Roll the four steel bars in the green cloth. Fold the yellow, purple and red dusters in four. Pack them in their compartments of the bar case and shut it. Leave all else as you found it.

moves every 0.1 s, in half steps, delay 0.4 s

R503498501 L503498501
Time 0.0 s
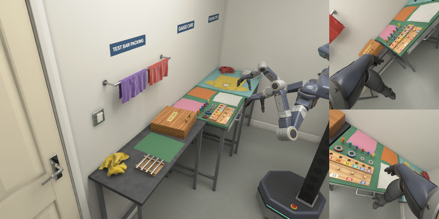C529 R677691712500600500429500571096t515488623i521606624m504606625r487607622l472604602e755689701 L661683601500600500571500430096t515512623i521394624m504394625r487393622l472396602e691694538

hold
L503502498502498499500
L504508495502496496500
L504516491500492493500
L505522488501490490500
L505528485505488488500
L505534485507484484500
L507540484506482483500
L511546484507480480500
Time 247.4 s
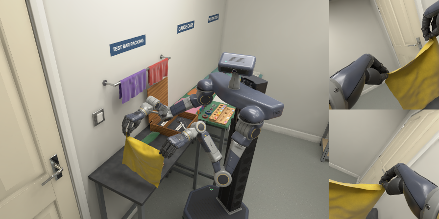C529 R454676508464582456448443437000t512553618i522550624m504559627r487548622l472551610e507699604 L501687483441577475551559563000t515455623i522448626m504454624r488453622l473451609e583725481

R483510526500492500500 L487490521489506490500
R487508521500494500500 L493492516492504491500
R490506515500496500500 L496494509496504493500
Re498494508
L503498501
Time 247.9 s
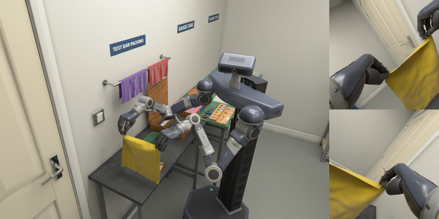C529 R447681518469583453454444431000t512553618i522550624m504559627r487548622l472551610e509701611 L496684490450582470564557552000t515455623i522448626m504454624r488453622l473451609e570717479

L503498498500500500500
hold
hold
R503498501
R503498498
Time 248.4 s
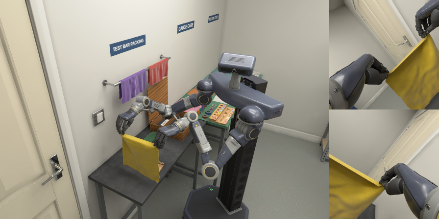C529 R445683521470583452456444430000t512553618i522550624m504559627r487548622l472551610e509700614 L494683492454583468568556548000t515455623i522447626m504454624r488453622l473451609e566714480

R505498497 L505500497
hold
R503500498
hold
hold
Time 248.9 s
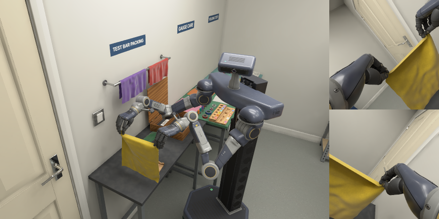C529 R445683521470583452456444430000t512553618i522550624m504559627r487548622l472551610e509700614 L494682492454583468568556548000t515455623i522447626m504454624r488453622l473451609e566714480

hold
hold
hold
hold
hold
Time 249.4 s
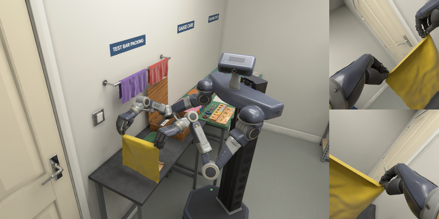C529 R445683520470583452456444430000t512553618i522550624m504559627r487548622l472551610e509700613 L495683492454583468568556548000t515455623i522447626m504454624r488453622l473451609e567714480

R504504500500498500500 L504506500
R507512500 L507512500
R510520501500496500500 L509520499
R511524498 L509524499
R508526498502496499500 L509528499
R505528497502494499500 L505528497499498498500i496526487
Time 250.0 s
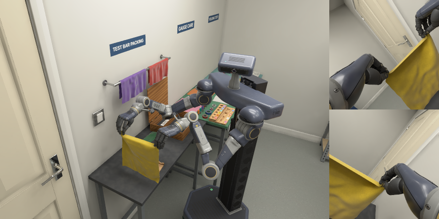C529 R445683520470583452456444430000t512553618i522550624m504559627r487548622l472551610e510701613 L495683492454583468568556548000t515455623i522447626m504454624r488453622l473451609e567714480

R499528491502492499500 L499528491501498497500
R494526485503490498500 L493526483502496496500
R491524480503490498500 L491524480502496496500
R490522478504492500500 L490524478502496496500
R490522478504494500500 L490524478
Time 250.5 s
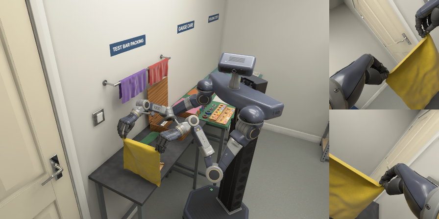C529 R447690520473583452459445428000t512553618i522550624m504559627r487548622l472551610e512704614 L496690492455583468568556548000t515455623i522447626m504454624r488453622l473451609e573719480

R491522480502496499500 L491522480502498499500
R491522480500496500500 L491524480502498499500e513504490
R491522480502496499500 L491524480502498499500
R490522478502496499500 L491522480502498499500
R490522478502496499500 L491522477
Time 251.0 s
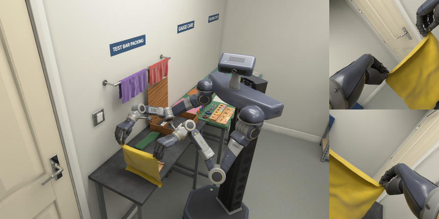C529 R444697515478585453464448423000t512553618i522550624m504559627r487548622l472551610e510703610 L493697487458585468568553551000t515455623i522447626m504454624r488453622l473451609e577722480

R491522480503496501500 L490522478499498498500
R491520480 L490522478501496497500
R490520478500496500500 L490520478
R490520478502496499500 L490520478
R490520478 L490520478502498499500
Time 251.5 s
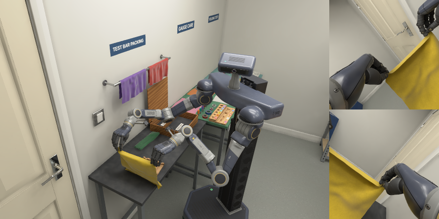C529 R441704509481586453466449421000t512553618i522550624m504559627r487548622l472551610e509702604 L490704481460586469568551553000t516454623i522447626m504454625r488453622l473451609e580723479

R490520478503496501500 L490522478
R491520480 L490520478
R492520479500496500500 L490522478502498499500
R491520477500496500500 L490520478
R490520478503496501500 L490520478500498500500
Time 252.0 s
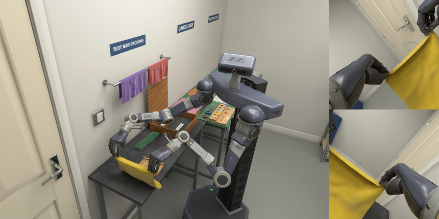C529 R437710504482587454468451419000t512553618i522550624m504559627r487548622l472551610e507700598 L487710475462587469568549555000t516454623i522447626m504454624r488453622l473451609e582724478

R489518481 L491520480
R492516482502498499500 L493516483502498499500
R495512487 L495512487
R497508490500498500500 L496506489
L499504494
